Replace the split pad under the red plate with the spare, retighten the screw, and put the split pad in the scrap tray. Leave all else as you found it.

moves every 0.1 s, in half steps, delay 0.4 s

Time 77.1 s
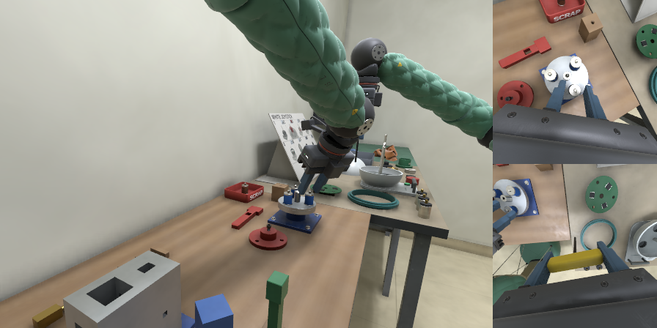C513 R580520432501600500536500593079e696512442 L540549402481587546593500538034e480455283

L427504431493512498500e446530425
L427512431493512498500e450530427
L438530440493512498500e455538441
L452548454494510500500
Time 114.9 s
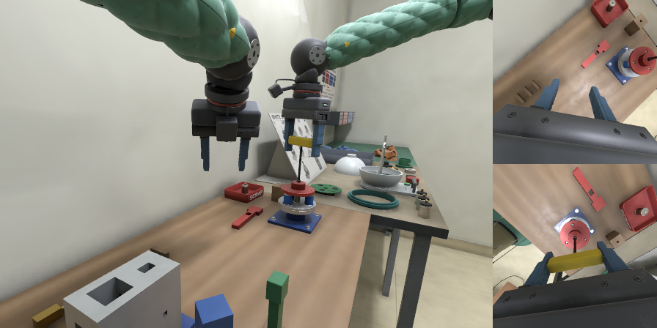C513 R534528404499600499444500583079e654429414 L490530370495591542599500513056e454465228

R502486496503422500500e495544544
R502496496500408500500e496560556
R502498499500406500500
R502498499500406500500
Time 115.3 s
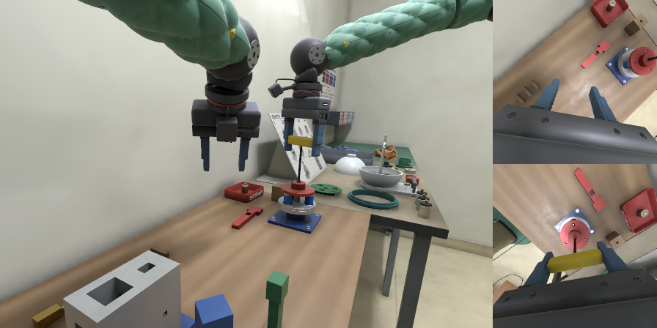C513 R534527405500600499439501580079e654430414 L490531371495591542599500513056e454465228

R502498496500414500500
R500496494500448500500e490530525
R502496496500480500500
hold
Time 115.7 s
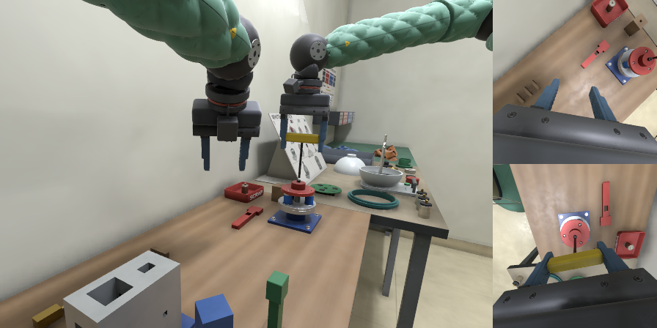C513 R534526405500600500404500529079e656440423 L490530371495591542599500513056e454465228

hold
R500498494
R500500494501502502500
R499506496
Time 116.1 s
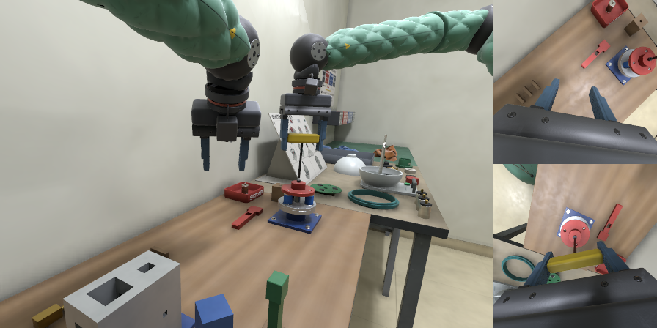C513 R534526404500600500401500487079e656446428 L490530371495591542599500513056e454465228

R500510497
R500508497
R500504497500504500500
R500502497500530500500
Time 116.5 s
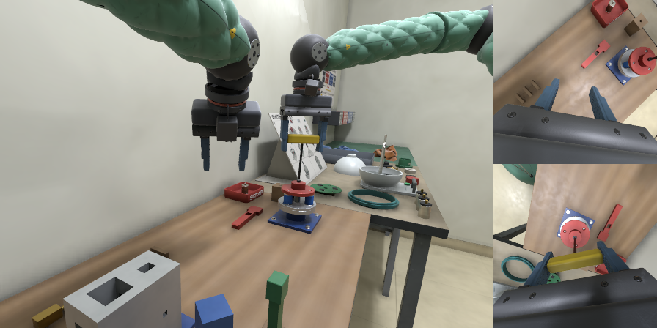C513 R534526404499600500401499488079e656446428 L490530371495591542599500513056e454465228

R500500497498560501500
R500500497500574500500e483468478
R499500496500580500500
R499500496500580500500e478462471
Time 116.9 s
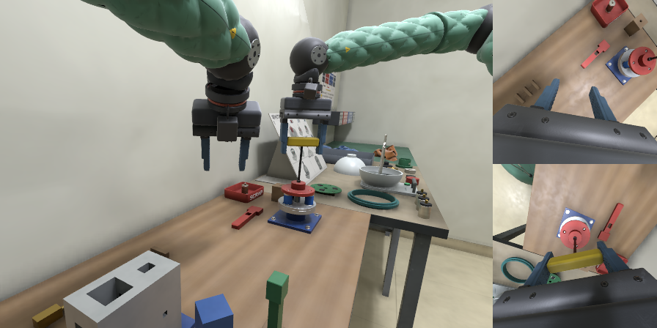C513 R534528404500600500400500492079e656445428 L490530371495591542599500513056e454465228

R500500497500572500500
R500500497500548500500
hold
R500500497502508499500
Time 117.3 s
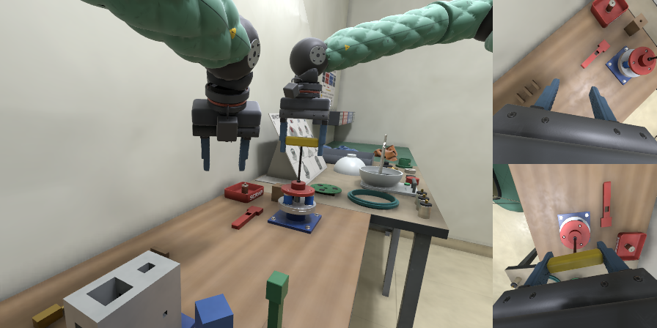C513 R534528404500600500409500542079e655439422 L490530371495591542599500513056e454465228

hold
R500498497
R500490497502496499500
R500478497502488499500
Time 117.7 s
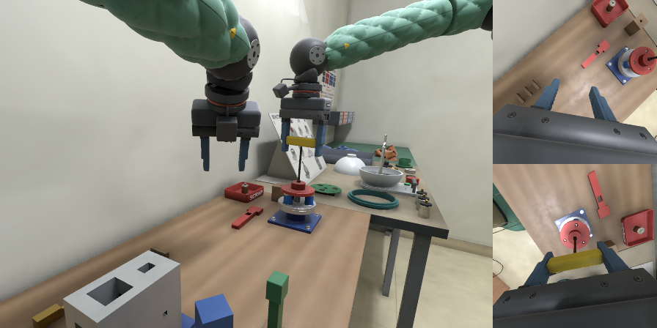C513 R534528404500600500423500564079e654434418 L490531371495591542599500513056e454465228

R500462497503488500500
R502448499501494502500e501500502
R502458509500492500500e497508508
R497468524500486500500e492514515
R492480539500480500500e489522520
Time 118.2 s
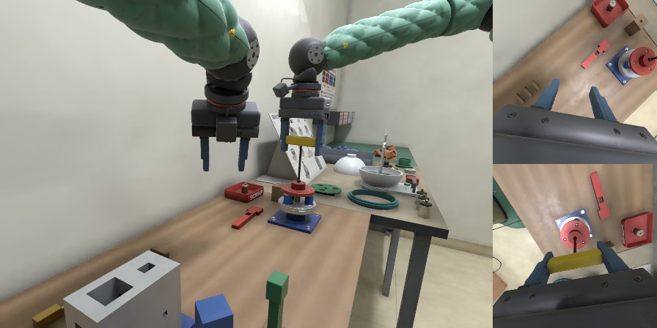C513 R534526404501600500420501560079e654434418 L489531371495591542599500513056e454465228

R489490552500474500500
R490496562500468500500
R491496566500464500500
R491496566501464502500
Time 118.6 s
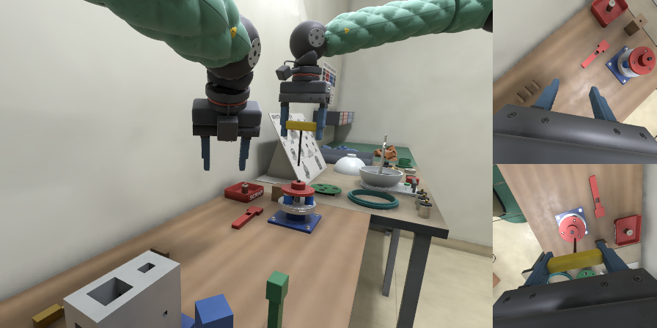C513 R533518408500600500415500553079e657435419 L490530370495591542599500513056e454465228

R490498567503464500500
R490502564503464500500e477534531
R489510557500464500500
R492522546500464500500
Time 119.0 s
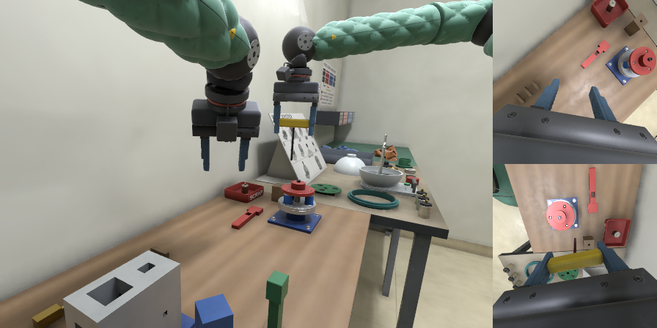C513 R531518422500600499405500531079e657441424 L490531371495591542599500513056e454465228

R496532532501464502500
R499542520501464502500
R499550508501468502500
R500550503501472502500e480532520
